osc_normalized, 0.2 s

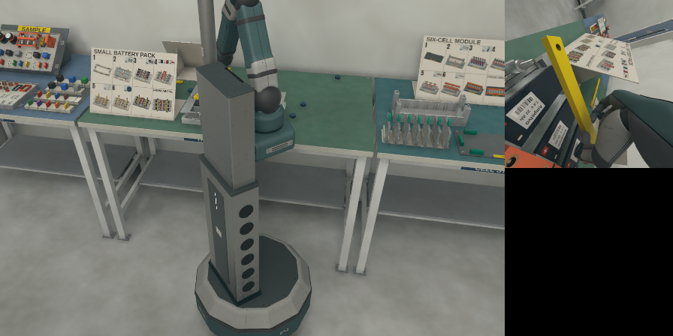R 89 477 1001, 45 29 -84, -56 83 -2, 10, tips 18 30 106, 18 64 108, 6 45 63. Base. Camera -662 -1161 1947, 39 68 -63, 86 -51 -1

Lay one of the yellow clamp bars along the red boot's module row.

[0.000, 0.000, 0.000, 0.000, 0.000, 0.000, 1.00, 0.000, 0.000, 0.000, 0.000, 0.000, 0.000, 0.000, 0.000, 0.000, 0.288, 0.014, 0.170]
